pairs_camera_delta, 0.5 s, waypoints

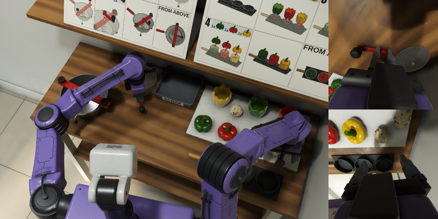R 378 154 1231, 4 50 87, 97 17 -15, 94. L -98 -52 1464, 4 50 87, -19 -85 50, 20. Base. Camera 1268, -4 -50 -87

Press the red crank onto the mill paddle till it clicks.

R: position x=+0 y=+0 z=-1 | L: position x=-70 y=-12 z=-79 rotation rx=-0.4 ry=-20.4 rz=-39.6 grip=-20 | base forward=+0 left=+0 turn_left=+0.0
